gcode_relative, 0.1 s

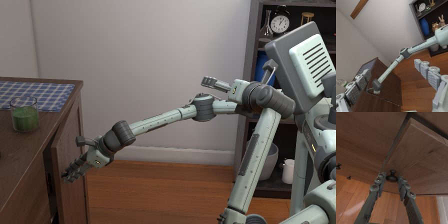R 804 -112 664, 72 -9 -69, 8 -97 21, 32. L 350 -23 1014, 34 -90 -29, -89 -21 -40, 116. Camera 442 996 1454, 5 -89 -45, -100 -6 2

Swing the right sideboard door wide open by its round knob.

T1 G91 G1 X-21.3 Y-5.7 Z0.0 A0.0 B0.0 C2.6 S0.0
